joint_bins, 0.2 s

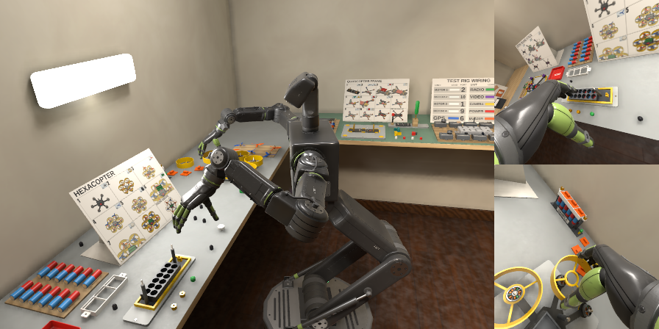R joints 91 77 -83 108 76 -64 29, 491 -363 924, 0 1 -100, 100 9 0, 95, tips 15 -9 124, 22 102 125, 3 99 125, -12 94 121, -27 91 108. L joints 103 86 -76 122 -105 91 -127, 402 398 1009, 0 -1 -100, -94 -35 1, 96, tips 15 12 123, 21 -106 124, 4 -106 125, -13 -107 122, -28 -104 102. Torso joints 317. Base. Camera 136 1319 1590, 10 -91 -39, -99 -7 -8

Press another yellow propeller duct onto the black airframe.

123 130 126 128 126 135 126 211 128 128 128 128 128 128 129 129 129 128 128 128 128 128 128 128 128 128 128 128 128 128 255 128 128 128 128 128 128 128 128 128 128 128 128 128 128 128 128 128 128 128
